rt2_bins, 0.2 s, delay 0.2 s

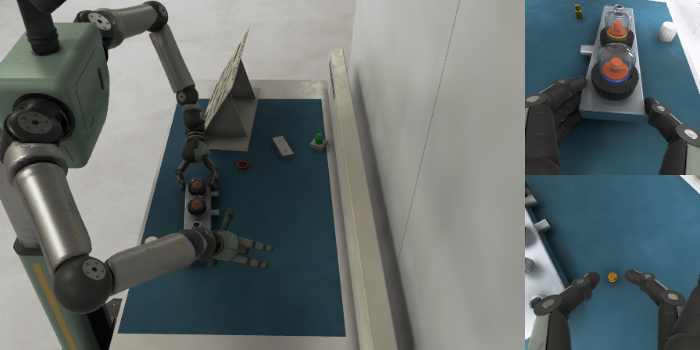R 468 -121 979, 29 62 -73, 91 -41 1, 31, tips 0 -25 145, 23 103 129, 0 23 146, -23 103 129. L 329 171 935, 11 -86 -50, -99 -12 -1, 76, tips 0 48 145, 23 -39 147, 0 -46 146, -23 -46 147. Base. Camera 583 -1103 2095, -3 75 -66, 100 2 -1

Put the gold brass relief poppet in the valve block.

0 129 131 118 128 128 128 193 128 128 128 128 128 128 128 128 128 128 128 128 128 128 128 128 128 128 132 128 128 128 128 128 128 128 128 128 128 128 128 128 128 128
